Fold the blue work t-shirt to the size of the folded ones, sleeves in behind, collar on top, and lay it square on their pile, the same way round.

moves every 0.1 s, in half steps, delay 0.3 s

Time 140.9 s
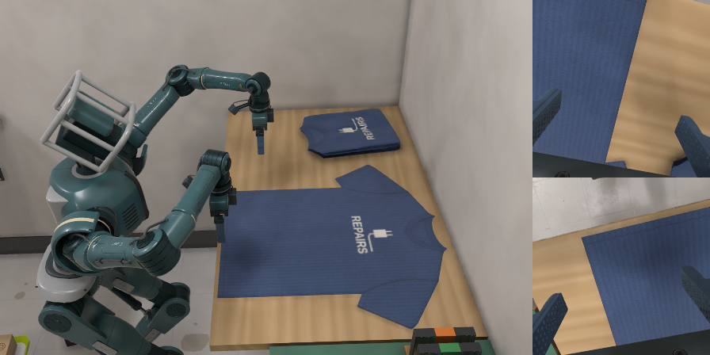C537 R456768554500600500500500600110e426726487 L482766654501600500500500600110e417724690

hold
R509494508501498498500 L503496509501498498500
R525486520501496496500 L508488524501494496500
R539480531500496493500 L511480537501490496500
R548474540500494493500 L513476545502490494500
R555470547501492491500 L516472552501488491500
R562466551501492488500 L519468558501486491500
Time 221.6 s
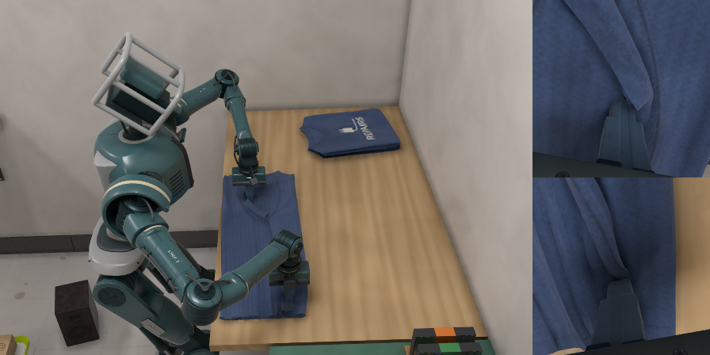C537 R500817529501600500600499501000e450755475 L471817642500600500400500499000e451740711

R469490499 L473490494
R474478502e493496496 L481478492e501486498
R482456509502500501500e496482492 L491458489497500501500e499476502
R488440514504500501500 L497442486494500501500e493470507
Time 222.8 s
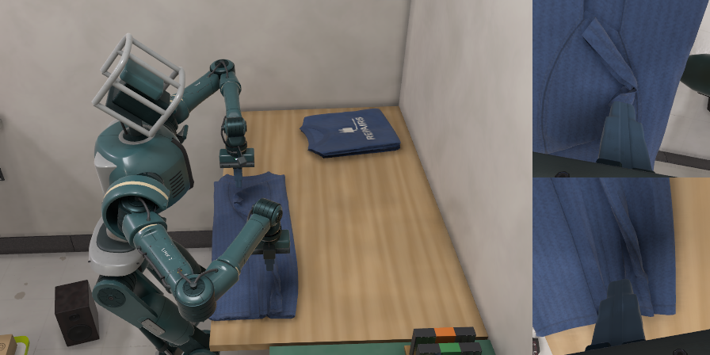C537 R488792539500600508600500501000e447748472 L463792633500600492400500499000e450730712

R495464550504500501500 L532462471494500501500e517478478
R496468545504500501500 L528468473496500499500
R498474539504500501500 L525474478
R498480532 L520480482498500499500
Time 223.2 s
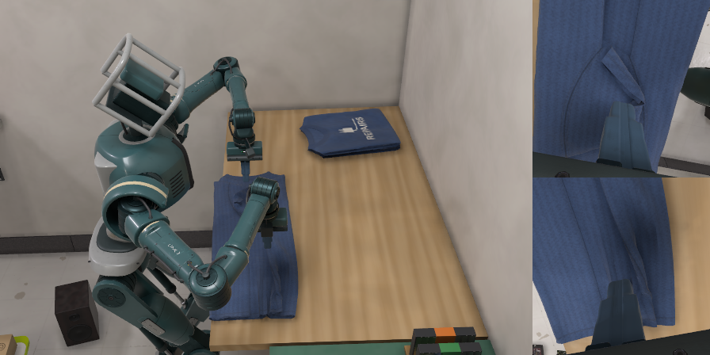C537 R487782551500599511600500501000e455745478 L470782626499599489400499499000e455726707

R500490517 L511490491498500499500
R501496506e501492498
L500500500
hold
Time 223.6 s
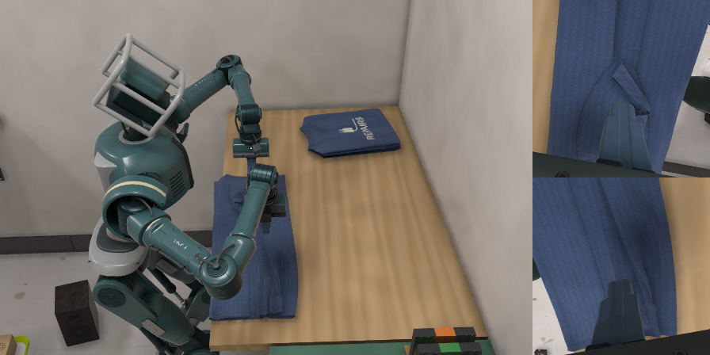C537 R486777559500599513600500501000e461743483 L475777622500599487400500499000e458722703

R501500498500502500540 L502500501500500500540
R502500497500504500540 L504500505500496500540
R503502495500506500540 L506500509502492501540
R506502492497510501540 L510502514502490501540
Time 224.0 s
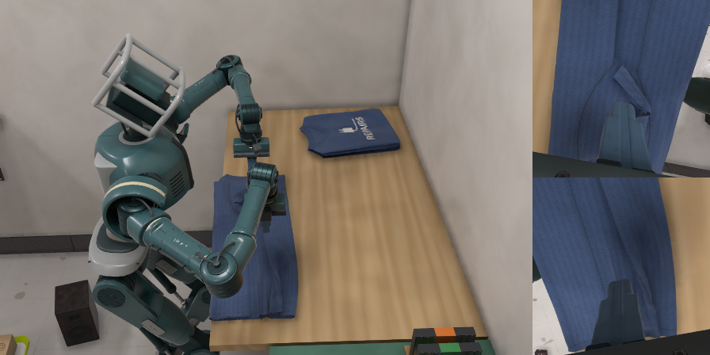C537 R486777559500599514600500501000e461742484 L475777622500599486400500499000e458722703

R508502488497514501540 L513502516502486501540
R509502487497518501540 L515502520502482501540
R510504485497520501540 L518504524504480501540
R514506483496522502540 L518506527504478501540
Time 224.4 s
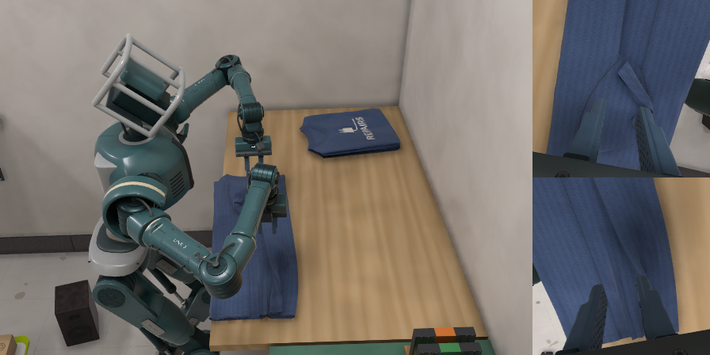C537 R487777557500599513600500495033e461742483 L477777624500599487400499493034e457723704

R515508481496524502540 L520508528503476502540
R513510480496526502540 L521510529503474502540
R513512480496528502536 L523512530506472502536e492498509
R515514478496532502500 L522516532506468502500e492498509
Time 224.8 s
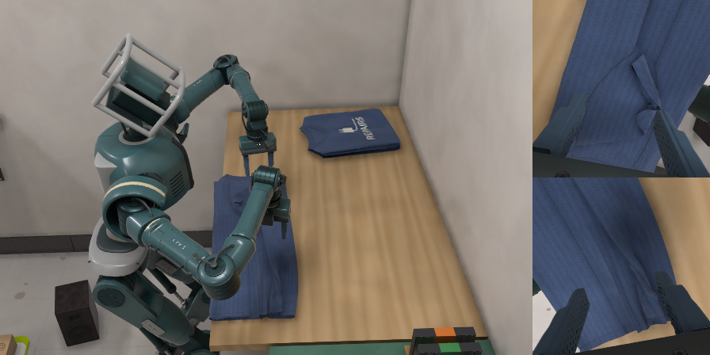C537 R490778554501599510598501479069e460742482 L481778629501599490403499477070e455723706

R516518480496534502500 L522518532504466501500
R515522481496534502500 L522522532503466502500
R513526480496534502500 L523526530503466502500
R513528480496536502500 L523528530503464502500
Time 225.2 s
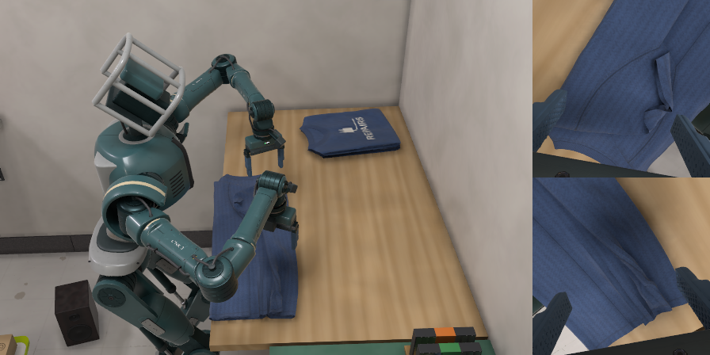C537 R493781549501600507590502457105e459742481 L486781636501600494411498455106e453724708

R513530480497536501500 L521530529503464502500
R512534482497536501500 L520534528503464502500
R511536483496536502500 L518536527504464501500
R510536485499536502500 L516536523503464499500
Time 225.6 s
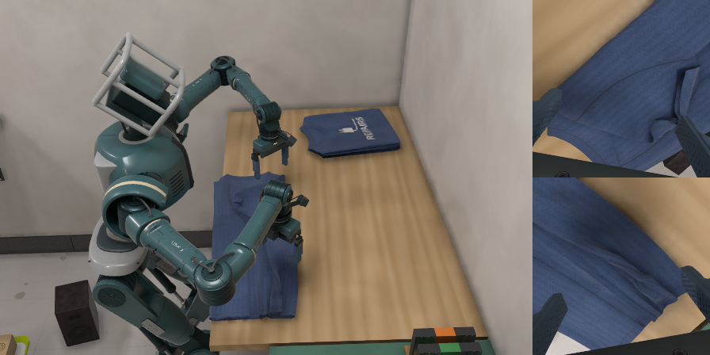C537 R496787545501600504575502434110e458744480 L491787643501600496426498433110e452726710

R510538485499536502500 L514538522502464501500
R509538487499536502500 L514540519502466501500
R509538490497534501500 L512540518502466501500e504510498
R507538490497532501500 L510538517502468501500e504508498
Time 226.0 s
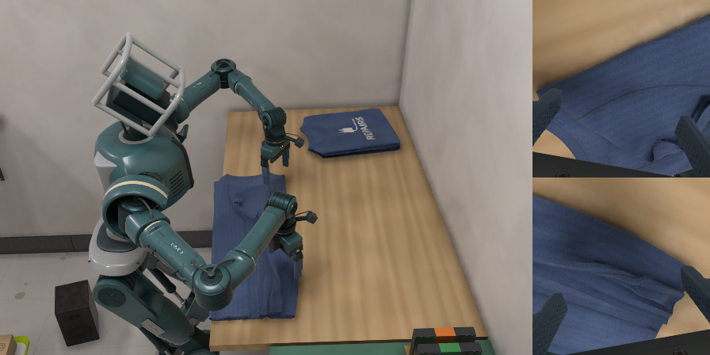C537 R499795541501600502554501416110e456747479 L495795649501600498447499415110e451729711

R506536492499528502500 L510536514503470499500e505510496
R506534492500526500500 L508536510501472498500e505514496
R504534493500526500500 L508532510500474500500e500512500
R503532495500524500500e497510498 L506532509500478500500
